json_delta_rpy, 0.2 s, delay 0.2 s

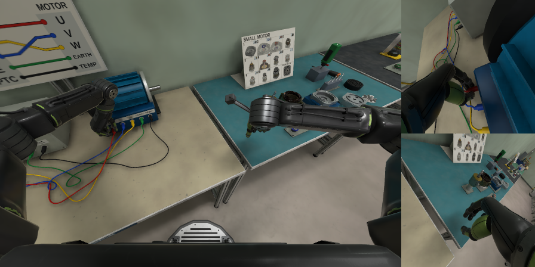R 455 -194 143, 5 6 -100, 78 -62 0, 21, tips 15 28 124, 24 65 125, 6 65 125, -10 40 66, -21 39 60. L 525 413 58, 13 -13 -98, 59 -79 18, 7, tips 14 -32 124, 23 -53 126, 6 -54 125, -10 -43 56, -22 -42 51. Base. Head 0 52. Camera 100 1 583, 62 0 -79, 0 -100 0

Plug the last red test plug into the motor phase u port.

{"left": {"position": {"x": 2.5, "y": 0.7, "z": -0.8}, "rotation": {"roll": 0.0, "pitch": -0.3, "yaw": 0.3}, "grip": 0.00, "thumb": {"thumb_x": 0.5, "thumb_y": -3.6, "thumb_z": -2.3}, "index": {"index_x": -0.5, "index_y": 1.0, "index_z": -0.9}, "middle": {"middle_x": -0.5, "middle_y": 2.5, "middle_z": -1.1}}}
